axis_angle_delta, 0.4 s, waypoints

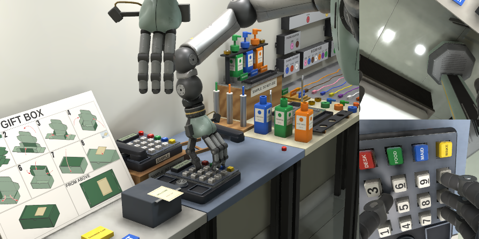R 467 -132 65, -23 12 -96, -85 45 26, 55, tips 0 -40 147, 23 33 147, 0 33 147, -23 33 147. L 480 412 471, 0 0 -100, 0 -100 0, 126, tips 0 76 145, 23 -74 147, 0 -74 147, -23 -74 147. Base. Camera 263 1489 743, 16 -94 -31, -99 -16 -3

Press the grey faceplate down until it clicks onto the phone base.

right position: 1.3 -0.6 1.8; rotation: -0.27 -0.96 -0.02 1.9; gripper: 6.5; thumb: 0.0 -1.0 -0.2; index: 0.0 -0.3 0.0; middle: 0.0 -0.3 0.0; ring: 0.0 -0.3 0.0
left position: 0.0 0.0 0.0; rotation: 0.83 -0.56 0.02 0.1
base: 0.0 0.0 0.0
